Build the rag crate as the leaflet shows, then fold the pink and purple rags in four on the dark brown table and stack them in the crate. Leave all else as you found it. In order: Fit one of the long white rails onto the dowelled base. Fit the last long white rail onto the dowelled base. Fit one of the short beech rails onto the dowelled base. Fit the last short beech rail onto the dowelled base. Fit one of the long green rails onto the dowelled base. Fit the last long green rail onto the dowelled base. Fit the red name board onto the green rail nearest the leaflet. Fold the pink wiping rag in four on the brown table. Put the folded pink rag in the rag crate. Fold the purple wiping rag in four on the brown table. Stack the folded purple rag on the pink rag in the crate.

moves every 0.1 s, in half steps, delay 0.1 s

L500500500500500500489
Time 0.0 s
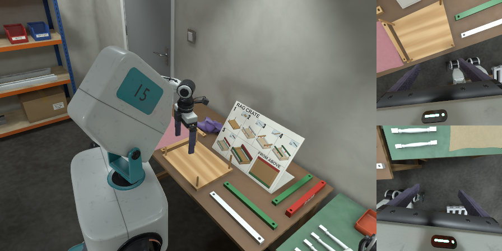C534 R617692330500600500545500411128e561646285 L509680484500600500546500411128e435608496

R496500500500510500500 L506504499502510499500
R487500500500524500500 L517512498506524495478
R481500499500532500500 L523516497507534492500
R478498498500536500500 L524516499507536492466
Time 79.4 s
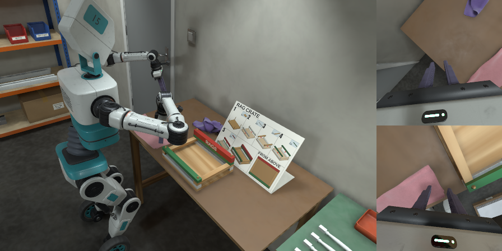C534 R477722545492600501497501400052e502657472 L471706655528596499500499400030e378652663

R509500509503464496500 L535488533503482496500
R509502509503464496505 L513498511
R511504508503464496500
R511502508503464496500 L500500500
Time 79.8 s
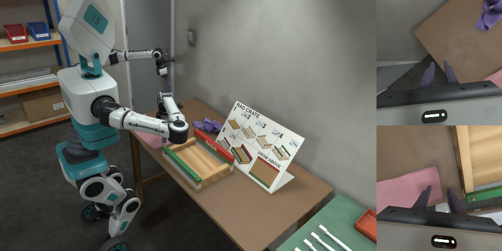C534 R479723547494600502527503404052e502657474 L480703662530595504514499401030e385650660

R509500509503466496500
R508502507503466496505
R507504505503464496497
R505506504504466498500
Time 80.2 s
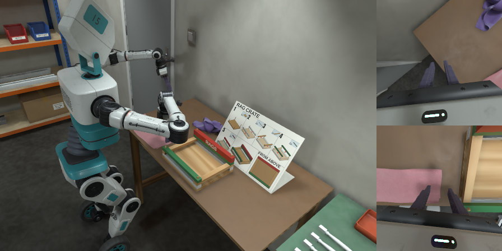C534 R481723549496600502549504413057e503658475 L480703662530595504514500401030e385650660

R502504504504480498500
hold
R500500500500500500500
hold
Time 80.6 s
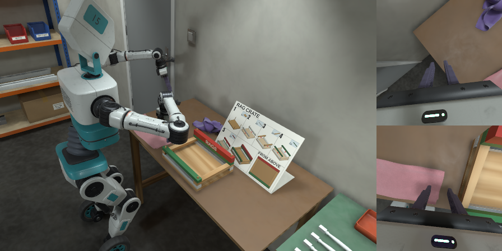C534 R482724550497600504562505422054e503658475 L480703662530595504514500401030e385650660

hold
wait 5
R488524506
R479548511
R484554508
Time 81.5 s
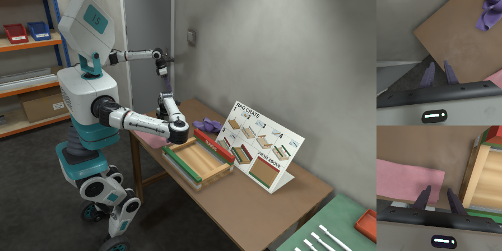C534 R482724550497600504562505421054e503659475 L480703662530595504514500401030e385650660

R496544505500500500489
R499524503 L499500498
R499508503500500500478
R497502504
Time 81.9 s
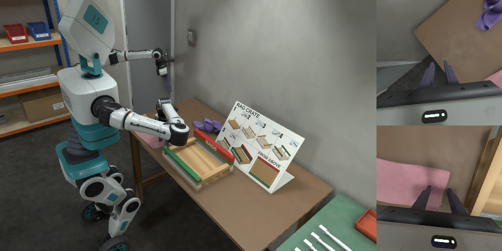C534 R479735551497600503562504422054e503663478 L480703662530595504514500401030e385650660

R498502501500500500490
R498502501500500500490
R498502501500500500490
R498502501500500500490
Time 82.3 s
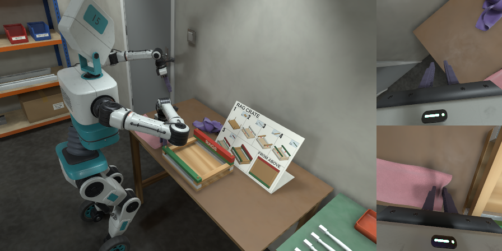C534 R478735552497600503562504422022e503663478 L479703662530595504514500401030e385650660

R498502501500500500493
R498502501500500500494
R498502501
R498502501
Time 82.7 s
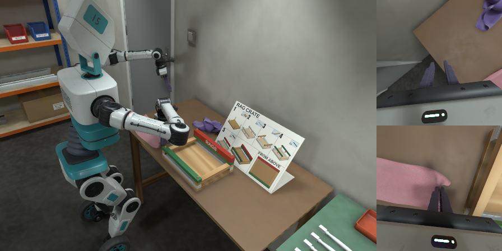C534 R478734552497600504562505422006e503663479 L479703662530595504514500401030e385650660

R498502501
R498502501
hold
hold
R493472508497500499500
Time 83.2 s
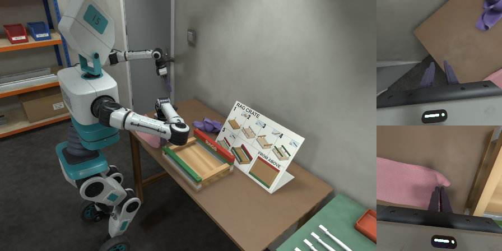C534 R478734553497600504562504422005e503663479 L479703662530595504514500401030e385650660

R487440518496500497500e510470536
R477430530496500497495e511464551
R470436538496500497500
R463444546496500497500
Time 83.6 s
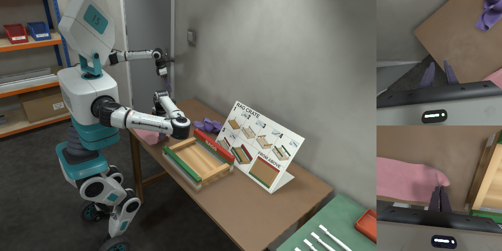C534 R475724556499600502562502422004e504659486 L479703662530595504514500401030e385650660

R458452553496500497500
R455464557496500497500
R453472561496500497500
R451480562496500497500
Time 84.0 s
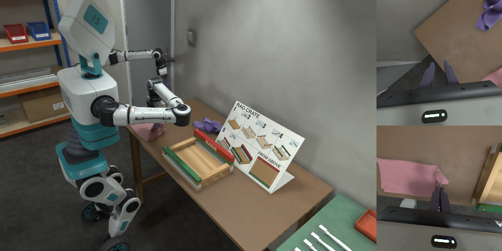C534 R466714568501600499562498422003e504654505 L479703662530595504514500401030e385650660

R449490563
R448498565499500498500
R448504565498500496500
R450510564498500496500
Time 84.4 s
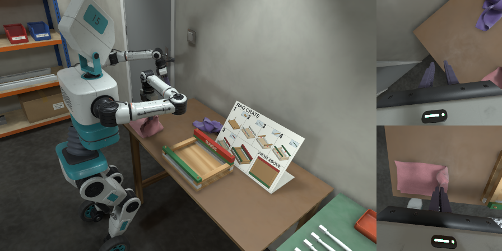C534 R455711581503600496562495422003e498651525 L480703662530595504514500401030e385650660

R452518563499500498500
R453528561499500498500
R455536557498500496500
R458546553498500496500
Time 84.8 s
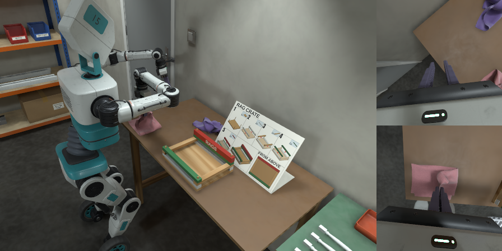C534 R445715595505600493562492422003e488652541 L480703662530595504514500401030e385650660

R462554549499500498500
R470562538499498498500
R477562530499498498500
R487540518499500498500
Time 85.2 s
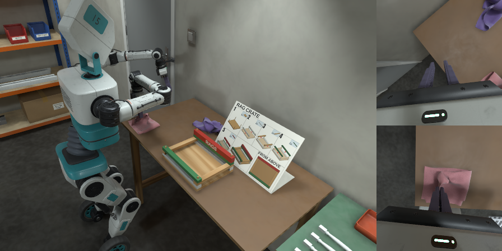C534 R436726606507599491562488422003e477657552 L479703662530595504514500401030e385650660

hold
hold
R502502499
hold
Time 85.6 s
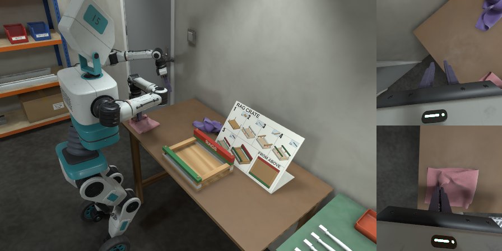C534 R435731608508599490561487422003e474659555 L480703662530595504514500401030e385650660

hold
R502502499500500500517
hold
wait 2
R499500503501500502500
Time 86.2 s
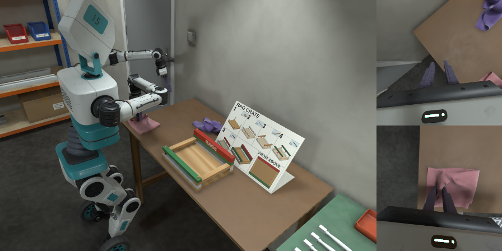C534 R435732608508599490561487422020e474660555 L479703662530595504514500401030e385650660

R485498519505500504500
R473492534508500507500
R469480536511500508500
R475468531514500509504
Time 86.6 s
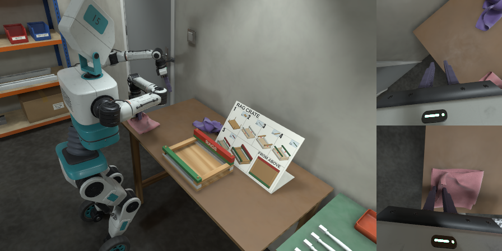C534 R432731612505600493562492422020e472660556 L479703662530595504514500401030e385650660

R491456514512500510500 L500500500
R507450492509500509513
R531456464507500505500
R550466440504500503507
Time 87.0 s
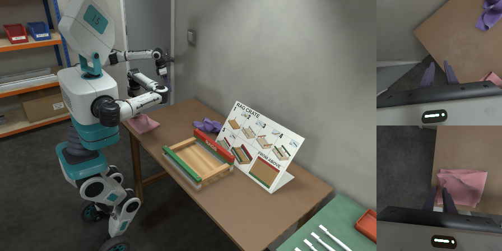C534 R429722615498600502562502422032e476657554 L479703662530595504514500401030e385650660

R559482427502500504500
R563496422502500504507
R564508424
R562516425501500502506
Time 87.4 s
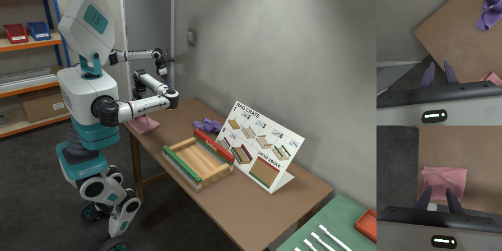C534 R441717600496600505562507422046e491655538 L479703662530595504514500401030e385650660

R558522429501500502500
R549522438499500503500
R529514465
R510506488
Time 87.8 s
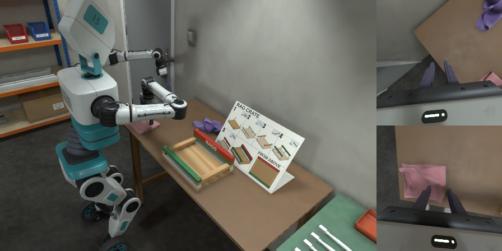C534 R453721587495600507562509422052e500658519 L479703662530595504514500401030e385650660

hold
R500500500500500500500
R500500500
R498504501
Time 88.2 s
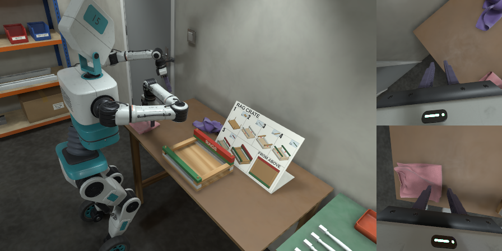C534 R455722584494600507562509422052e501659517 L479703662530595504514500401030e385650660

R496520505
R496536509
R496540509
R495538507
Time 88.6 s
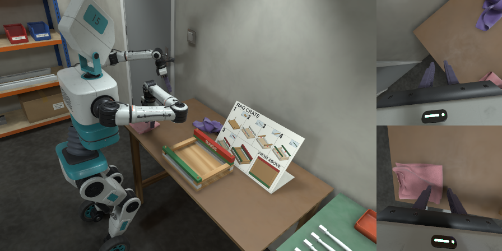C534 R454725584494600507562509422052e500661518 L479703662530595504514500401030e385650660

R496536505
R497530504500500500489
R499518503
R499506503500500500479
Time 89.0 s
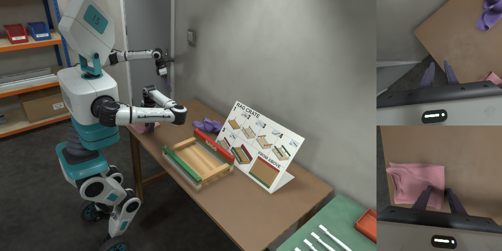C534 R453734586494600506562509422052e499665519 L479703662530595504514500401030e385650660

hold
R499502503500500500477
R498500501
R498502501500500500490
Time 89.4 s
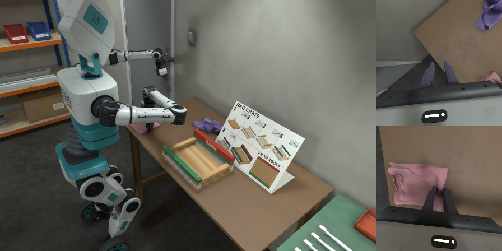C534 R453734586494600507562509422021e499665520 L479703662530595504514500401030e385650660

R496502502
R496504502500500500494
R498504501500500500494
R498504501500500500495
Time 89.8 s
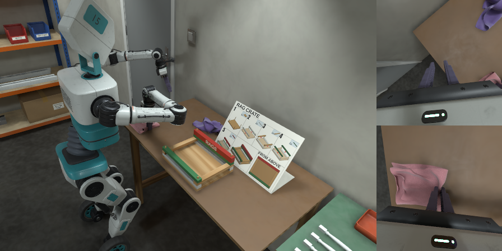C534 R453734587494600507562509422010e499665520 L479703662530595504514500401030e385650660

R496504502500500500495
hold
hold
hold
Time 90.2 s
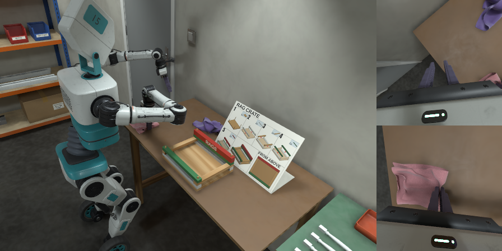C534 R453734587494600507562509422006e499665521 L479703662530595504514500401030e385650660

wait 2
R497470504
R497432506
R499410507501500502500
R505402504
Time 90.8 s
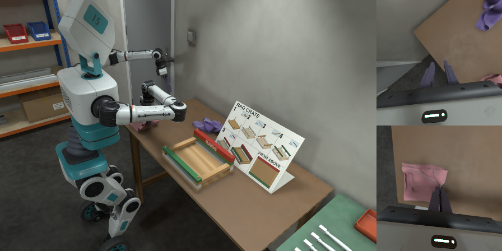C534 R452724588494600507562509422004e499661522 L479703662530595504514500401030e385650660

R513402500501500502500
R519404497501500502490
R526406489502500504500
R533410481504500503500
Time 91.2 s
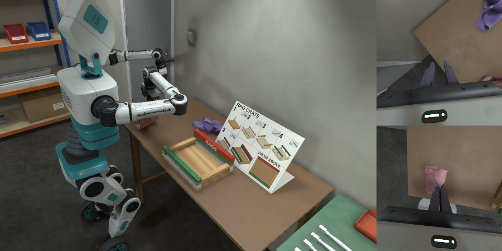C534 R455703588493599509561512422004e500651521 L479703662530595504514500401030e385650660

R542418472
R550426465501500502500
R557436457501500502500
R562446450501500502500e510472429
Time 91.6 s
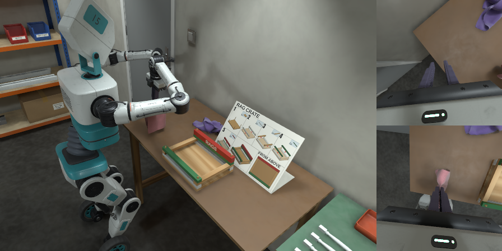C534 R465685581491599511561514422003e502644512 L479703662530595504514500401030e385650660

R565458443501500502500e507468418
R567468438503500501500e504484417
R568478435e502502422
R569484433501500502500e499508424
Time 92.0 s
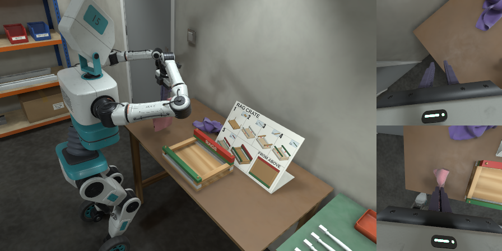C534 R477677570490599513561516423003e504639495 L479703662530595504514500401030e385650660

R569490430e495510426
R569496430501500502500e488500421
R567502429e484502422
R566504427e483510428
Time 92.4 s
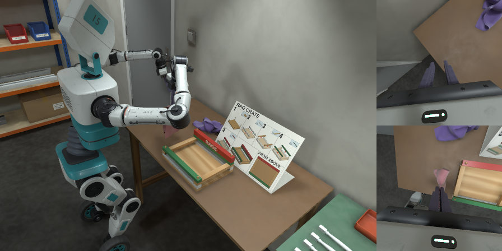C534 R492675555488598514561518423003e503640477 L479703662530595504514500401030e385650660

R566508427501500502500
R564510428
R559512431503502501500
R552512439
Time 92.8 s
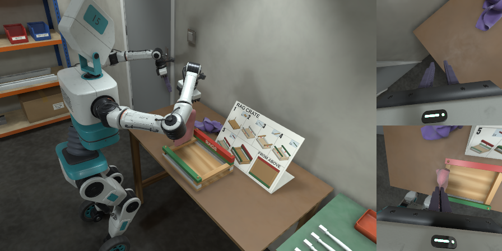C534 R508677537487598516561521423003e499643463 L479703662530595504514500401030e385650660

R530506462
R510502488
hold
hold
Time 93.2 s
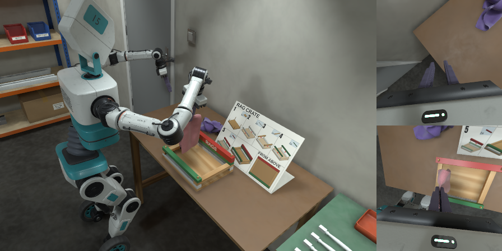C534 R513678530487598516560521423003e496645457 L479703662530595504514500401030e385650660

hold
hold
hold
hold
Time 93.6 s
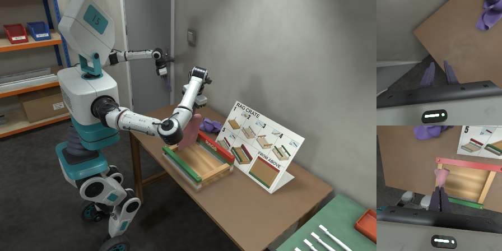C534 R513678530487598516560521423003e496645457 L479703662530595504514500401030e385650660

hold
hold
hold
hold
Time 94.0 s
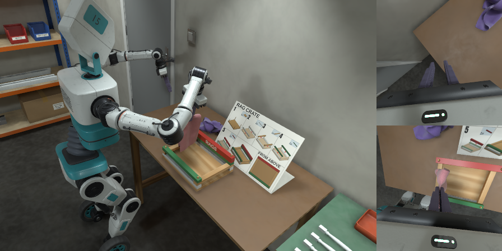C534 R513678530487598516560521423003e496645457 L479703662530595504514500401030e385650660

hold
hold
hold
hold
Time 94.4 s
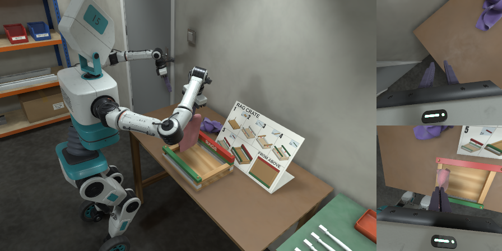C534 R513678530487598516560521423003e496645457 L479703662530595504514500401030e385650660

hold
hold
hold
hold
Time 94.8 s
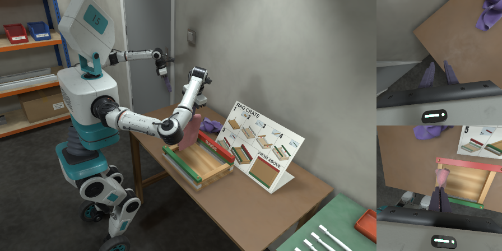C534 R513678530487598516560521423003e496645457 L479703662530595504514500401030e385650660

hold
hold
hold
hold
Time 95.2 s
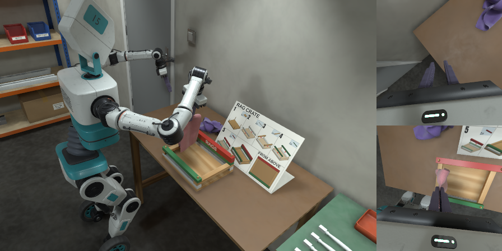C534 R513678530487598516560521423003e496645457 L479703662530595504514500401030e385650660

hold
hold
hold
hold
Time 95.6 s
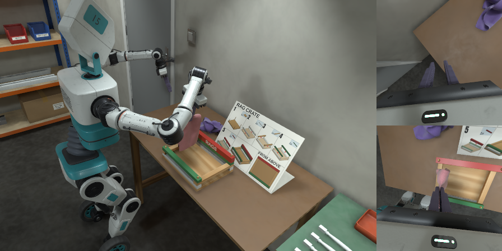C534 R513678530487598516560521423003e496645457 L479703662530595504514500401030e385650660

hold
hold
hold
hold
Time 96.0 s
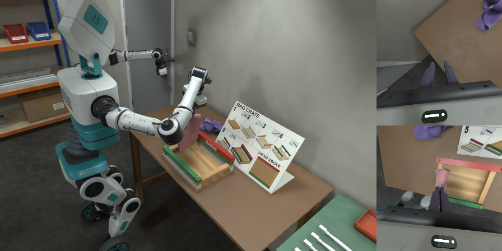C534 R513678530487598516560521423003e496645457 L479703662530595504514500401030e385650660

hold
R499528494501502502500 L520508478501498497500
R500554487502504504500 L539518455500494496504
R508566476502506504500 L553524437500494496500
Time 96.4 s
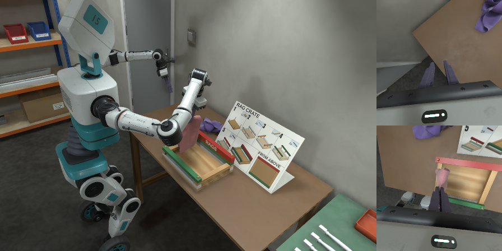C534 R513682530487598517560521422003e496646456 L482704659532595505515500401030e386650660

R515562472502506504500 L558526429502494495500
R519558467502506504500 L560526428502492495500
R524556463501506502500 L560526428501492493500
R527552461 L560526428501492493500e549508463
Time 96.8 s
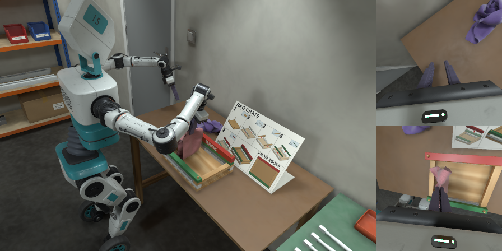C534 R516695523485597518555524420003e491650449 L495710644535594507521500402034e396653654

R530550462501504502500 L560526428501494493500e555504458
R532550461501504502500 L561528427501494493500
R531550459501504502500 L561530427501492493500
R532546458500504500500 L561526430501492493500
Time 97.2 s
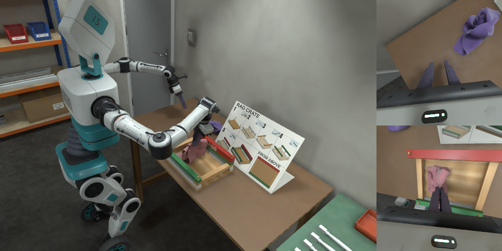C534 R523706515484597520553525419003e488653444 L508716628538592509526499403034e408655645

R532548458 L560528433501494493500
R532548458500502500500 L554530443501494493500
R532548458500504500500 L544530459501492493500
R533548460500504500500e500498496 L525520478
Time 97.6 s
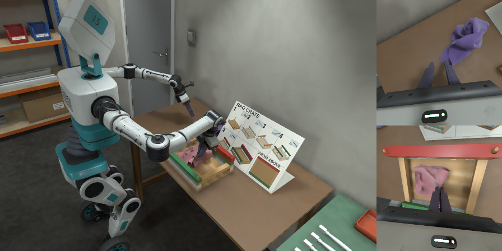C534 R529716507484597520552525418003e486654442 L519722616542590512530498405034e419659631

R530544462
R519526476
hold
hold
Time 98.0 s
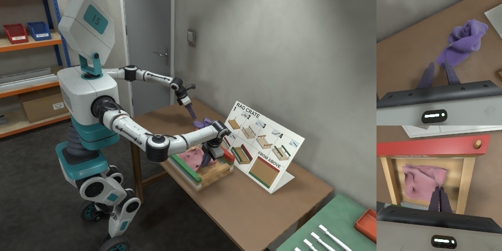C534 R535725499484597520550526417003e485654441 L522724613543589513533498405034e421660627

hold
hold
R500500500500500500516 L517522507
R503498496500502500500 L532544513
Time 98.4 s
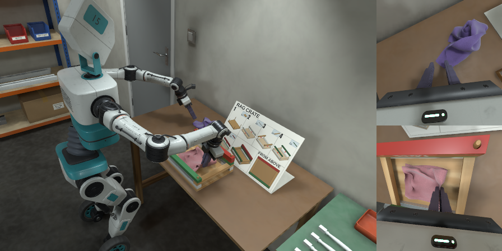C534 R535724499484597520550525417003e485654441 L523724613543589513533498405034e421661627

R514494484497506499500 L532548510
R524486472492508497500 L523538506501500497491
R518470477491508496500 L513522502
R507454492491508496500 L504508500500500500483
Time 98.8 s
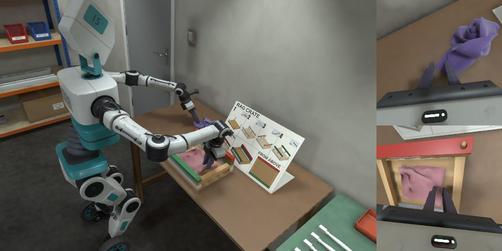C534 R538722495486598517547522414019e485654441 L528734615544589513533498405034e425665618

R497448506493506495500 L502506499
R487446518494502497510 L501506497500500500475
R475438531494498497500 L500506500
R464432544494496497516 L500506500501500502495
